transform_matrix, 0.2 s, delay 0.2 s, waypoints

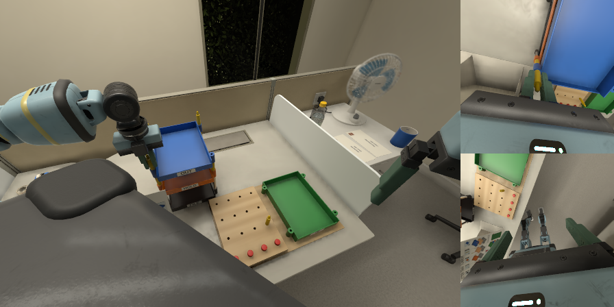R 346 -116 454, 0 0 -100, 0 -100 0, 110. L 311 449 257, 1 2 -100, 80 -61 0, 13. Base. Head 32 44. Camera 127 43 659, 61 38 -69, 53 -85 0
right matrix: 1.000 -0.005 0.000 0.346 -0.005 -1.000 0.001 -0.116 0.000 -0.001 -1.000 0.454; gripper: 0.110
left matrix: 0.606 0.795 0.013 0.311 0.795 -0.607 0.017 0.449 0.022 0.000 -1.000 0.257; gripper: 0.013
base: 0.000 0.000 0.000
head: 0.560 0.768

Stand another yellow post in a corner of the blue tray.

right matrix: 1.000 0.000 0.000 0.347 0.000 -1.000 0.000 -0.116 0.000 0.000 -1.000 0.454
left matrix: 0.605 0.796 0.014 0.312 0.796 -0.606 0.017 0.449 0.022 0.000 -1.000 0.255; gripper: 0.027
